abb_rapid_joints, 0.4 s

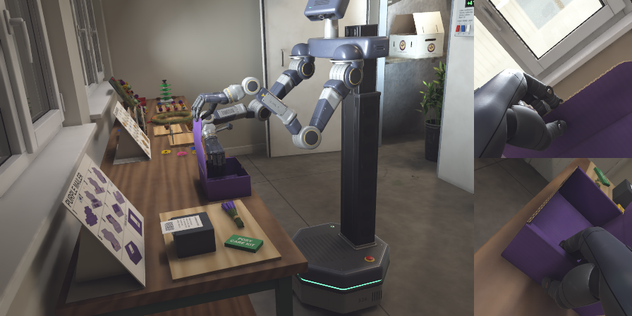R joints -8 58 -15 30 54 -79 -83, 591 34 775, 0 7 -100, -6 100 7, 3, tips 16 41 122, 22 60 124, 4 59 124, -13 57 121, -28 59 109. L joints 13 47 -18 89 12 -62 5, 691 172 1041, 56 -7 -83, -82 10 -56, 0, tips 18 -38 124, 28 -51 124, 5 -51 124, -13 -51 121, -26 -55 110. Torso joints 529. Base. Camera 932 1650 1346, -24 -92 -30, -96 27 -7
T_ROB_R: MoveAbsJ [-8.4,57.8,-15.0,29.6,53.5,-79.0,-83.0], vmax, fine, tool0;
T_ROB_R: g_MoveTo 3.3;
T_ROB_R: Set_thumb [16.0,41.2,122.4];
T_ROB_R: Set_index [21.6,60.2,124.1];
T_ROB_R: Set_middle [3.7,58.7,124.3];
T_ROB_R: Set_ring [-12.7,57.4,121.1];
T_ROB_R: Set_little [-27.5,59.2,109.5];
T_ROB_L: MoveAbsJ [12.6,47.0,-17.7,88.9,12.3,-61.8,4.6], vmax, fine, tool0;
T_ROB_L: g_MoveTo 0.0;
T_ROB_L: Set_thumb [17.9,-37.7,124.0];
T_ROB_L: Set_index [27.6,-51.3,124.2];
T_ROB_L: Set_middle [5.1,-50.7,124.0];
T_ROB_L: Set_ring [-12.9,-50.5,121.5];
T_ROB_L: Set_little [-26.1,-54.9,109.7];
Set_torso [529.2];
Set_base [0.0,0.0,0.0];

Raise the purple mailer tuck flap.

T_ROB_R: MoveAbsJ [-8.7,58.2,-14.9,28.0,53.6,-78.2,-83.9], vmax, fine, tool0;
T_ROB_R: g_MoveTo 0.0;
T_ROB_R: Set_thumb [18.8,68.6,108.0];
T_ROB_R: Set_index [20.5,44.6,117.9];
T_ROB_R: Set_middle [4.4,48.8,119.6];
T_ROB_R: Set_ring [-11.5,52.5,118.7];
T_ROB_R: Set_little [-27.5,59.5,108.9];
T_ROB_L: MoveAbsJ [15.1,29.8,-18.6,101.2,8.8,-45.1,2.4], vmax, fine, tool0;
T_ROB_L: Set_thumb [20.2,-71.8,106.1];
T_ROB_L: Set_index [19.6,-36.3,116.2];
T_ROB_L: Set_middle [5.1,-44.7,120.0];
T_ROB_L: Set_ring [-11.8,-45.7,118.9];
T_ROB_L: Set_little [-26.4,-52.0,108.9];
